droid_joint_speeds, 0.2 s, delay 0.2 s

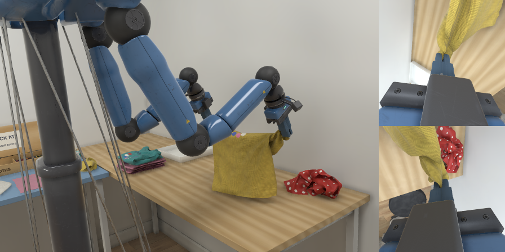R joints -4 20 105 7 -97 -101, 617 -149 1077, 44 15 -89, 84 27 47, 4. L joints -4 5 126 -10 -106 -73, 509 225 1077, 43 13 -89, -85 -28 -45, 3. Torso joints 791. Base. Camera -156 -1099 1368, 39 90 -20, 91 -41 -7

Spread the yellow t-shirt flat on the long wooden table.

[-0.14, 0.13, 0.07, -0.07, 0.08, 0.20, 0.98, 0.33, 0.16, 0.07, 0.15, 0.10, -0.34, 1.00, 0.000, 0.000, 0.000, 0.00]
